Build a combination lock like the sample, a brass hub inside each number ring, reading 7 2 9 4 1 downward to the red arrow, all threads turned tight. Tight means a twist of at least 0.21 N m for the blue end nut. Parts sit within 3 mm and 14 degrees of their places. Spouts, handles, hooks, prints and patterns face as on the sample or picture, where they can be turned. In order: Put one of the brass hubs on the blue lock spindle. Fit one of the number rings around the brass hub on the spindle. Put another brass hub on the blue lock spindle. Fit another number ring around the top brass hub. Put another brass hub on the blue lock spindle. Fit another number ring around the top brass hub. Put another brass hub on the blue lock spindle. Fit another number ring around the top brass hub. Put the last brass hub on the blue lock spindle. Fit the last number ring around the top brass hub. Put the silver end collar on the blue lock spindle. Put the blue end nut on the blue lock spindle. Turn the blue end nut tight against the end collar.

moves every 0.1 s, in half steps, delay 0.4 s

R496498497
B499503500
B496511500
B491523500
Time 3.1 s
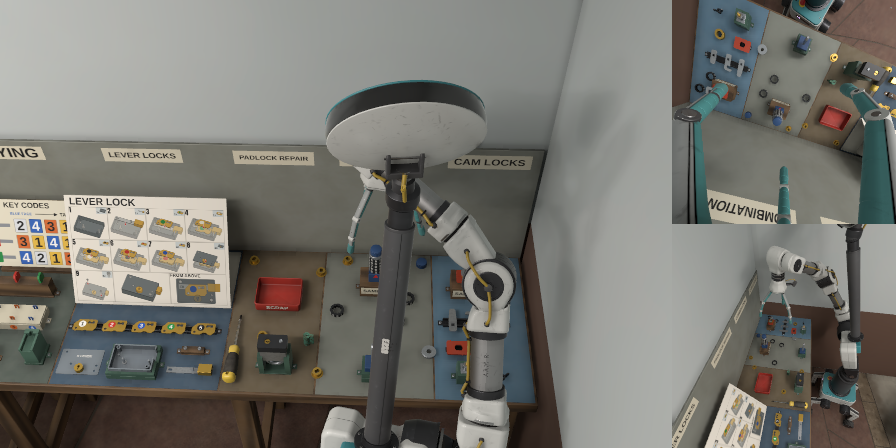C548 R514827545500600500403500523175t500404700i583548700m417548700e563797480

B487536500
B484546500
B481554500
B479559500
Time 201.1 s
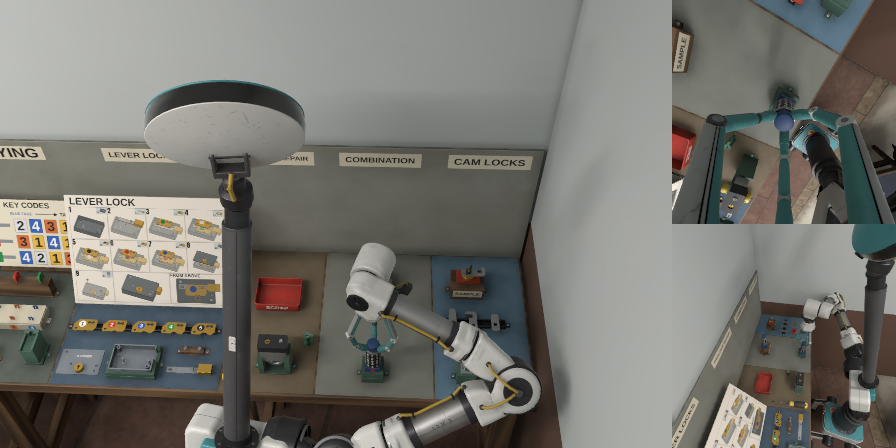C548 R509883502500600500467500406024t500482699i516509699m484510699e575843450

R497496499502662499500e498480477
R497498499502662499500
R499496498500662500500e498482477
R497496499500660500500e500492487
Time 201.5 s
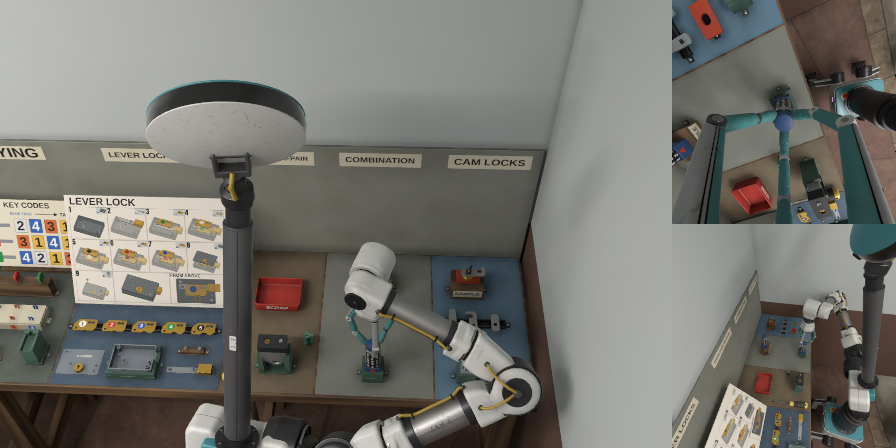C548 R509883502500600499407500464024t500482699i516509699m484510699e574839447

R497496499500660500500i479490492
R497498499500662500500e502502495
R497496499500662500500
R497496499500660500500e505508496
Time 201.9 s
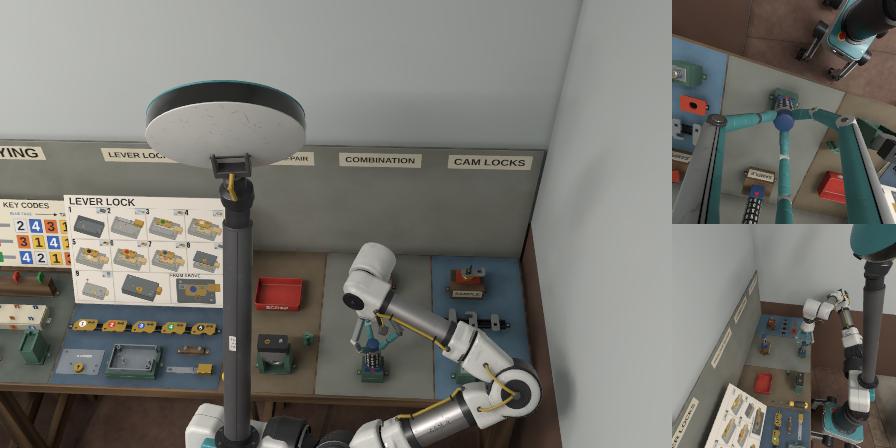C548 R509883502500600500413500549024t500482699i516509699m485510699e574835444

R499496498500652500500e504512500
R499498498500642500500
R497496499500628500500e504510500
R496496497500616500500
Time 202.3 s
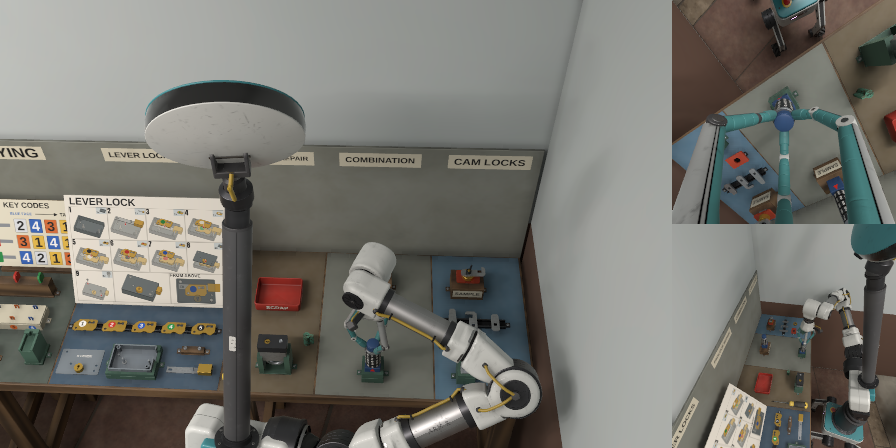C548 R509883502500600500491500600024t500482699i516509699m484510699e574834443

R497498499500604500500
R497496499500596500500
R497496499500588500500i478492492m519485492e503504496
R497498499500580500500e504514505
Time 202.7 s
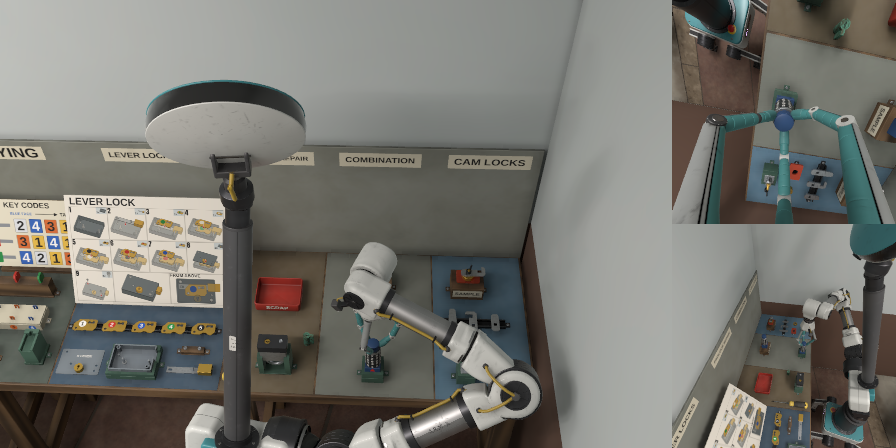C548 R509883502499600500553501585024t500482699i516509699m485510699e574835443

R497498499500570500500
R497498499500560500500
R497496499500548500500i477493492m518484492
R497496499500538500500
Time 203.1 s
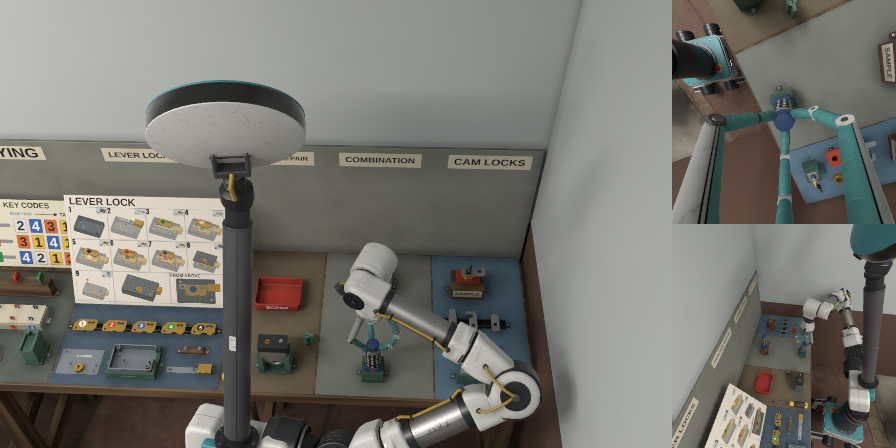C548 R509883502499600500590501543024t500482699i516508699m485510699e574835443

hold
hold
hold
Rt500514496m517483492
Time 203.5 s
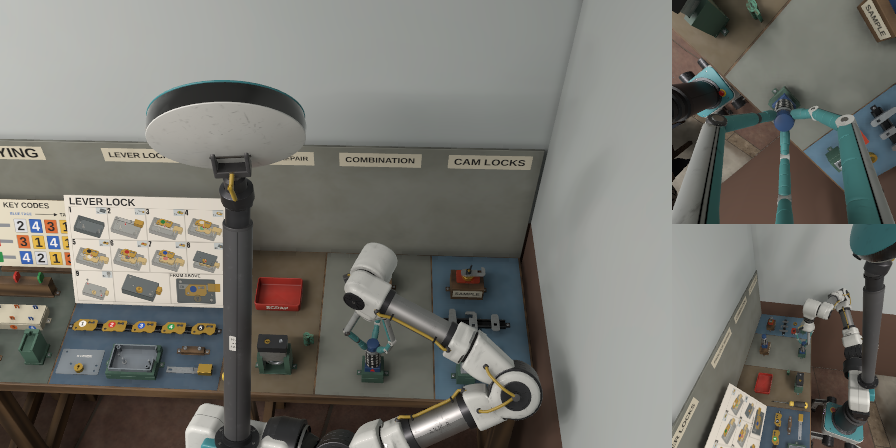C548 R509883502499600500598501518024t500482699i517508699m485510699e574835443

hold
Ri476494491m517483491
Rt500511497i482495494m513487494
Rt500504499i494498498m505496498
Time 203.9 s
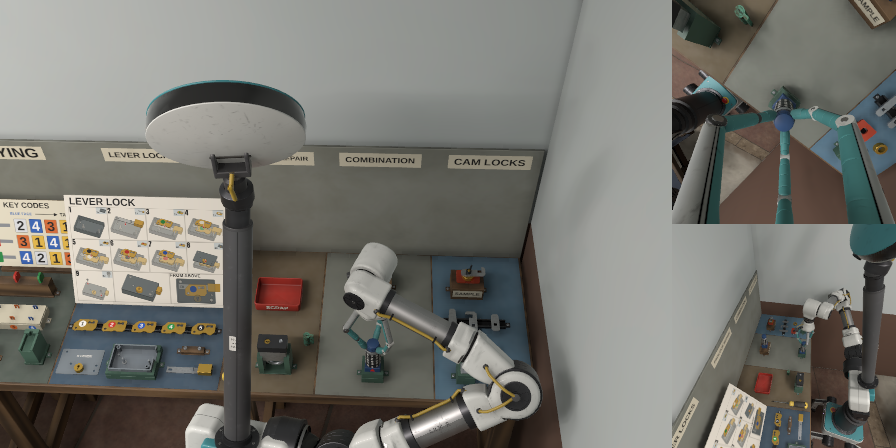C548 R509883502499600500599501511024t500482699i516508699m485510699e574835443

R496494497t500499500i501500500m500501500
Rt500499500m499501500
R497492499t500498500i501501500m499501500
Rt500498500i502501500m498501500
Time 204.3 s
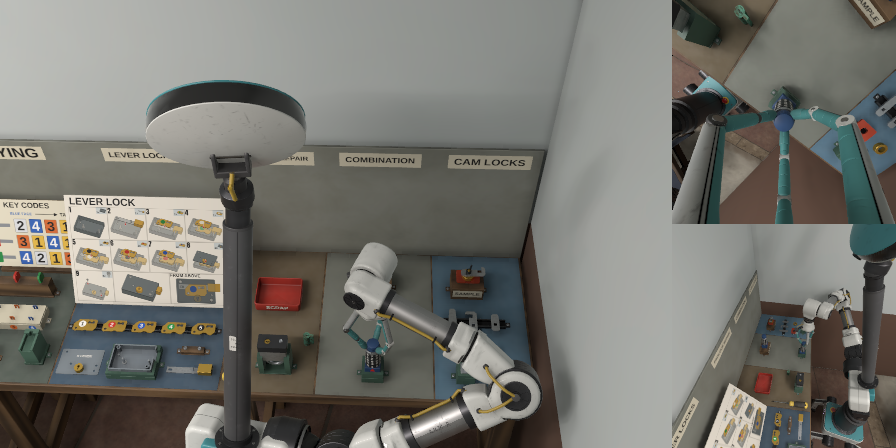C548 R509883502499600500599501511024t500481699i516508699m485510699e574835443

Rt500495500i505504500m495503500
Rt500495500i505504500m494502500
Rt500496500
hold
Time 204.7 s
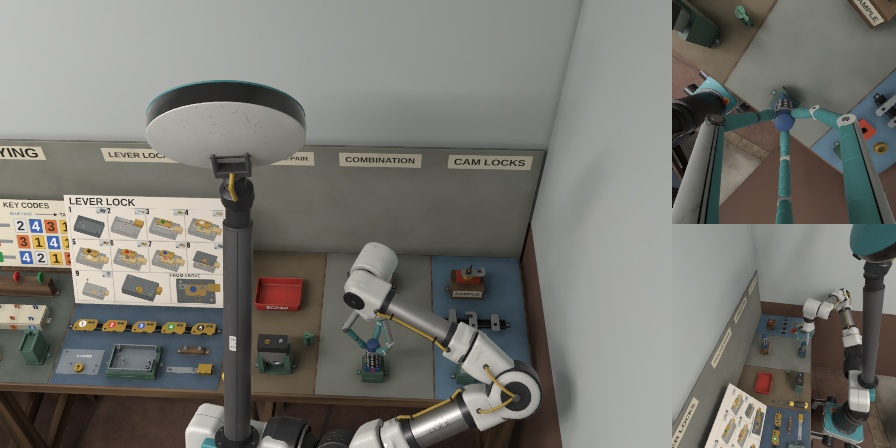C548 R509882502499600500599501510030t500478699i519509700m482512700e574835443

hold
R496500497502482499500t500502500i497499500m502498500
R496500497502464499500t500504499i494497498m505496498
R496502497500452500500t500501500i498499500m502499500
